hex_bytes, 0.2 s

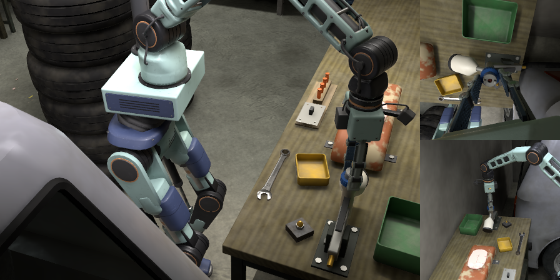R 283 715 797, 0 100 -1, -6 -1 -100, 45. Base. Camera 899, -2 61 79, 100 4 0

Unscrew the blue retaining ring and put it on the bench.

8008008008008092D3BE4800800800
